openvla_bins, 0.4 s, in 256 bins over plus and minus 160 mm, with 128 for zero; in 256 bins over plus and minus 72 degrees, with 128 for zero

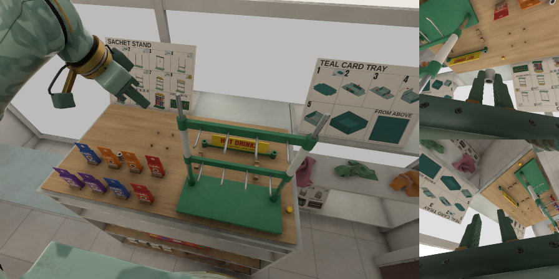R 481 -116 234, -25 33 91, -70 59 -40, 30. L -160 -92 440, 31 34 89, -71 -55 45, 17. Base. Head 12 50. Camera 618, 0 -64 -77

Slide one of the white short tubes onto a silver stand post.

128 128 128 128 128 128 69 165 118 65 128 146 148 0 128 128 128 128 128
